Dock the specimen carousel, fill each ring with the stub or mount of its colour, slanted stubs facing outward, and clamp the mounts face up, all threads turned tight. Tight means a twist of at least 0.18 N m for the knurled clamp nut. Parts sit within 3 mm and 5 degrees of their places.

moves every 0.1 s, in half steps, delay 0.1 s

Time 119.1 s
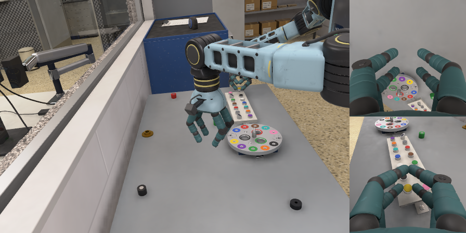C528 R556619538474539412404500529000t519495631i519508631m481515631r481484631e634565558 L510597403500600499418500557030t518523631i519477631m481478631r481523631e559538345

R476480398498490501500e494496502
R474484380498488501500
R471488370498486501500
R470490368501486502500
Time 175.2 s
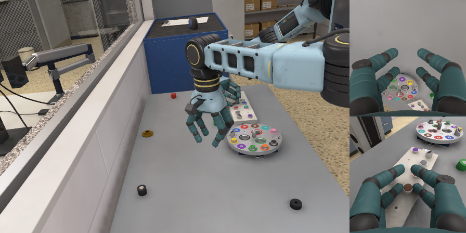C528 R546624510544539419412500453006t519489631i519512631m481516632r481485632e593576544 L510597403500600499418500557030t518523631i519477631m481478631r481523631e559538345

Rt500506499i500494499m500500499r500500499
Rt500502499i500497499m500495499r500505499
R502496499t500504497i500493496m500490496r500511496
R502486499t500503498i500494497m500490497r500510497
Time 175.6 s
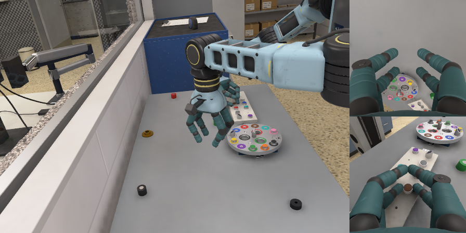C528 R546624510544539419412500453000t519493631i519507631m481516631r481485631e593576544 L510597403500600499418500557030t518523631i519477631m481478631r481523631e559538345

R502476499t500502499i500497498m500493498r500507498
R503466497m500494498r500506498
R505464483
R508464463e514492514
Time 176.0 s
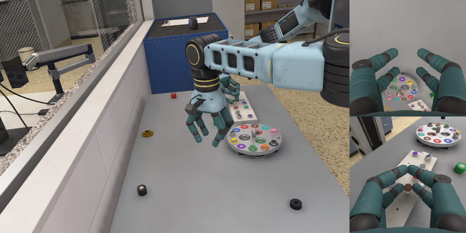C528 R546620510544539419412500453000t519494630i519507630m481515631r481485631e594575546 L510597403500600499418500557030t518523631i519477631m481478631r481523631e559538345

R511470435
R518476407
R521482386
R521488376
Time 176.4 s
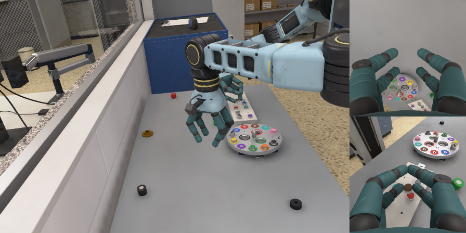C528 R547615498544540419412500453000t519494630i519507630m481515631r481485631e597574548 L510597403500600499418501557030t518523631i519477631m481478631r481523631e559538345

R520494372
R522498371
R521502376
R520506383
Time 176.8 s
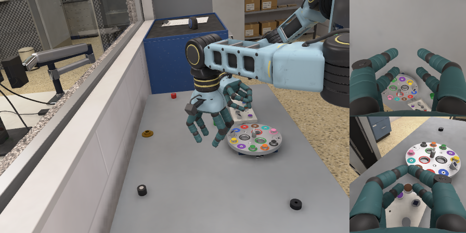C528 R551614476544539419412501452000t519494630i519507630m481515631r481485631e599579545 L510597403500600499418500557030t518523631i519477631m481478631r481523631e559538345

R517512400e489524468
R514516425
R508516452
hold
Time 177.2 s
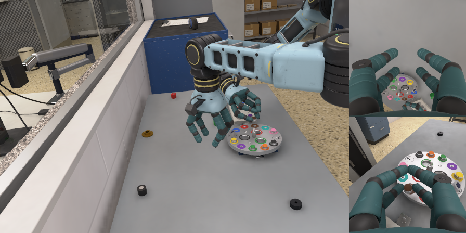C528 R553616461544539419412501452000t519494630i519507630m481515631r481485631e597583539 L510597403500600499418500557030t518523631i519477631m481478631r481523631e559538345

hold
hold
hold
R502502499
R502506499
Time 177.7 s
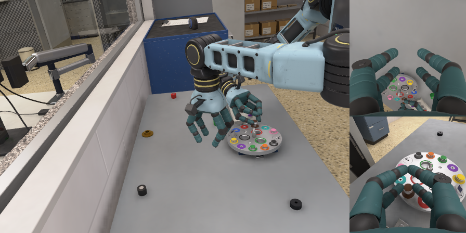C528 R554617459544539419412500453000t519494630i519507630m481515631r481485631e597584538 L510597403500600499418500557030t518523631i519477631m481478631r481523631e559538345

R502514499
R502516499
R502514499
hold
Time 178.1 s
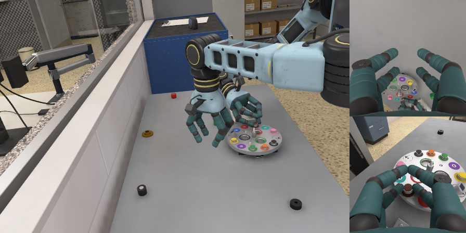C528 R554619459544539419412500453000t519494630i519507630m481515631r481485631e597585537 L510597403500600499418500557030t518523631i519477631m481478631r481523631e559538345

R502502499
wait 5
Rt500500499i500498499r500505498
Rt500495500i500504500m500498499r500502499
Rt500490501i500510501m500502500r500498500
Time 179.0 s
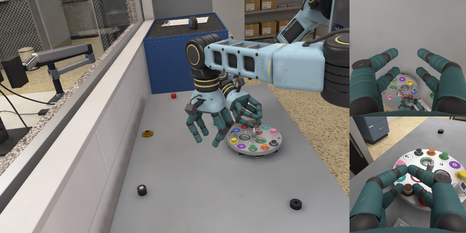C528 R554620459544539419412500453000t519493630i519507630m481515631r481485631e597585537 L510597403500600499418500557030t518523631i519477631m481478631r481523631e559538345

Rt500489501i500511501m500503500r500496500
Rm500503500
Ri500505500m500503500r500497500
Rm500503500r500497500
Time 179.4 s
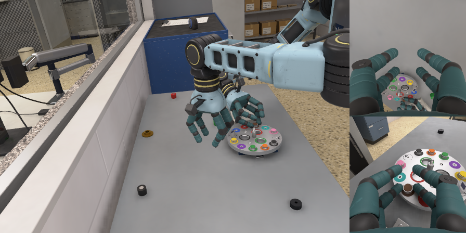C528 R554620459544539419412500453017t519483631i519516631m481517631r481483631e597585537 L510597403500600499418500557030t518523631i519477631m481478631r481523631e559538345

hold
R502494499
R502482499r500498500
R502474512r500499500
R504470535500504500500m500499500r500501500
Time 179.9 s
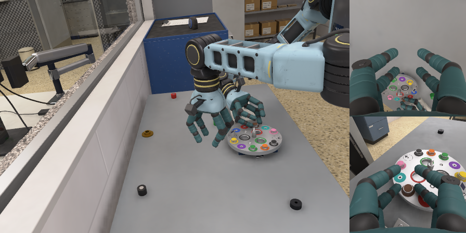C528 R554619459544539419412500453021t519481631i519519631m481519631r481480631e597585537 L510597403500600499418500557030t518523631i519477631m481478631r481523631e559538345

R505476562500508500500
R506484589500512500500
R509494607500514500500
R510500616498518501500
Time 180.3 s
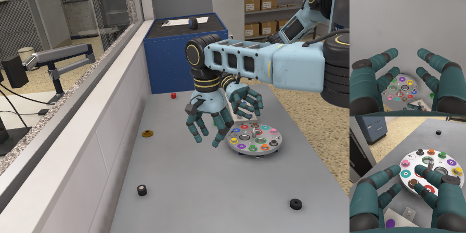C528 R554615468540539417410500456021t519481631i519519631m481519631r481481631e601581544 L510597403500600499418500557030t518523631i519477631m481478631r481523631e559538344

R508504618498518501500
R508508618500520500500
R508512616500518500500
R509516614500518500500
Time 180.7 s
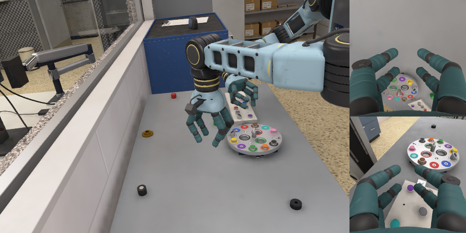C528 R555616488530539413406500467021t519481631i519519631m481518631r481481631e610574552 L510597403500600499418500557030t518523631i519477631m481478631r481523631e559538345

R508520599500514500500
R507524578502510499500e506484511
R506528551
R503530527
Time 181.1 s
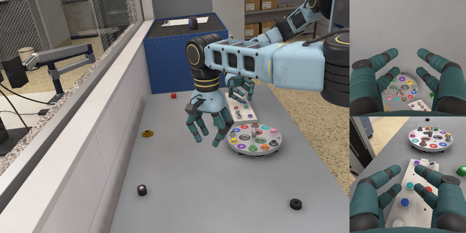C528 R555619506522539411403500476021t519481631i519519631m481518631r481481631e614569556 L510597403500600499418500557030t518523631i519477631m481478631r481523631e559538345

R503526508
R502516499500500500500
hold
hold
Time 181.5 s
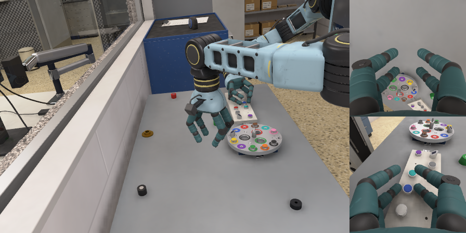C528 R555623509522539410403500477021t519481631i519519631m481518631r481481631e614570555 L510597403500600499418500557030t518523631i519477631m481478631r481523631e559538345

hold
R502500499t500505500i500495500m500496500r500505500
hold
R501500502t500505500m500495500r500505500
Rt500505500i500495500m500495500r500506500
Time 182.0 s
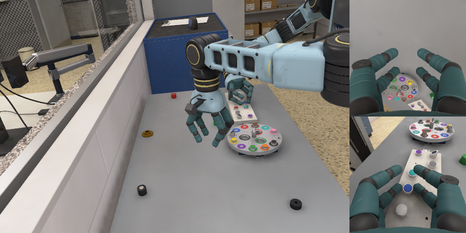C528 R556624509522539410403500477015t519485631i519516631m481517631r481483631e613570555 L510597403500600499418500557030t518523631i519477631m481478631r481523631e559538345

Rt500505500i500495500m500501500r500501500
Rt500505500i500495500m500501500r500501499
Rt500505500i500495500
Rt500505500i500495500
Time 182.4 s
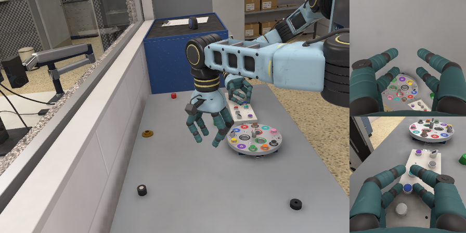C528 R555624510522539410403500477004t519490631i519511631m481516631r481484632e613570555 L510597403500600499418500557030t518523631i519477631m481478631r481523631e559538345

Rt500504500i500495500
Rt500502499i500498499m500496499r500504499
R502496499t500504497i500493496m500491497r500510497
R502488499t500502498i500496497m500494498r500506498
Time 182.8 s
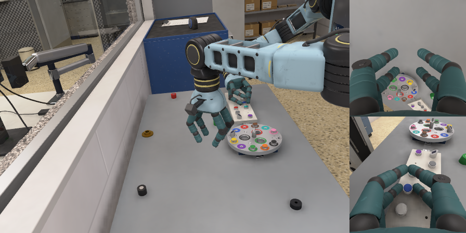C528 R555624510522539410403500477000t519494632i519507632m481516631r481484631e613570555 L510597403500600499418500557030t518523631i519477631m481478631r481523631e559538345

R501476497
R503466497
R498462484i500497499
R490464459
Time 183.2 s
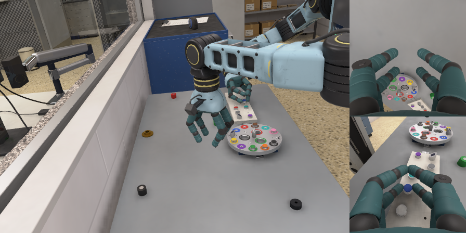C528 R555621510522539411403500477000t519494630i519507630m481515631r481485631e614568556 L510597403500600499418500557030t518523631i519477631m481478631r481523631e559538345

R476470428
R466476400
R459484381
R456488371
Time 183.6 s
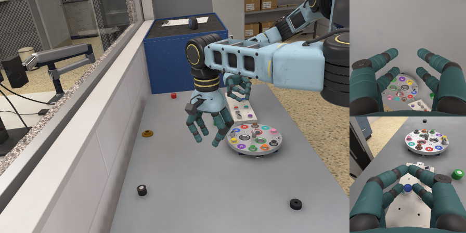C528 R552615499522539411403500476000t519494630i519507630m481515631r481485631e613570556 L510597403500600499418500557030t518523631i519477631m481478631r481523631e559538345

R457494367
R456496365
R455502369e441540442
R457506373
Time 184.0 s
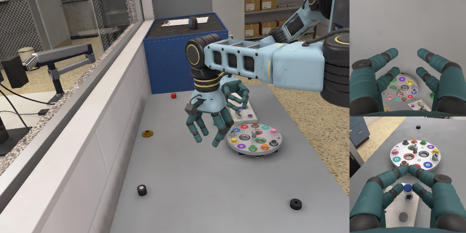C528 R544614477522539411403500476000t519494630i519507630m481515631r481485631e605578547 L510597403500600499418500557030t518523631i519477631m481478631r481523631e559538345

R463512392
R472514416
R483514447
R492510473
